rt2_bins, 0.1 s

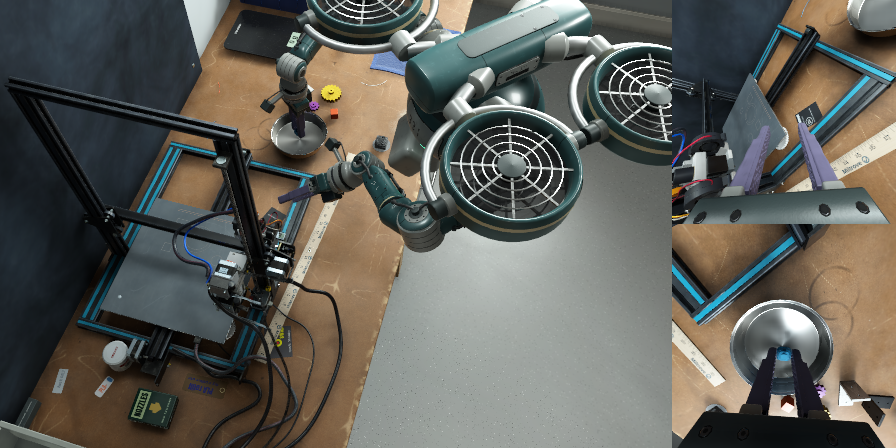R 271 -346 51, 0 0 -100, 8 -100 0, 21. L 403 -114 127, 66 -43 -62, -73 -16 -67, 40. Camera 694 712 1472, -22 -46 -86, -88 47 -2

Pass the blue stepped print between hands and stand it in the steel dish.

0 128 129 123 128 128 128 199 128 128 128 128 128 128 127
